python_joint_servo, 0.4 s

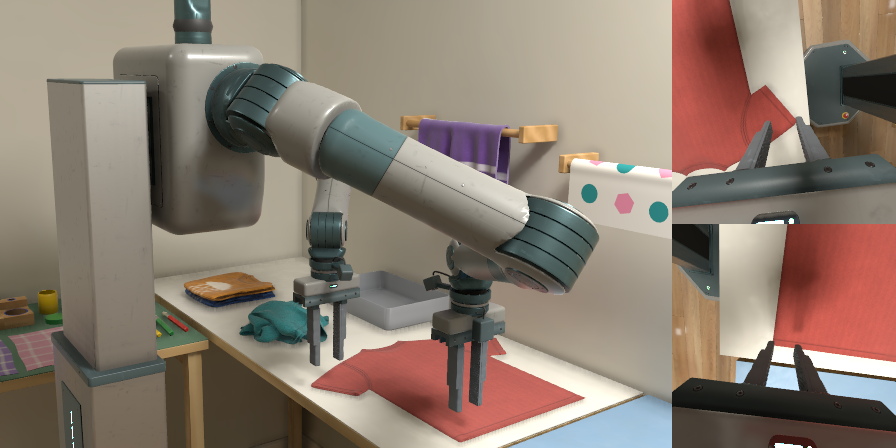R joints 50 61 -85 125 56 -77 -23, 408 -316 68, 0 0 -100, 100 0 0, 36. L joints 76 6 -123 124 57 -71 38, 317 -10 68, 0 0 -100, -100 0 0, 44. Torso joints 818. Base. Camera -459 -1207 631, 54 82 -20, 83 -55 1
right.servo_j([0.865, 1.069, -1.478, 2.175, 0.981, -1.338, -0.408])
right.gripper.move(0.036)
left.servo_j([1.334, 0.103, -2.155, 2.163, 1.001, -1.231, 0.659])
left.gripper.move(0.044)
torso.move(0.818)
base.move(0.000, 0.000, 0.000)

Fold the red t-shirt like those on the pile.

right.servo_j([0.833, 1.052, -1.491, 2.139, 0.945, -1.305, -0.416])
left.servo_j([1.302, 0.104, -2.178, 2.119, 0.970, -1.210, 0.640])
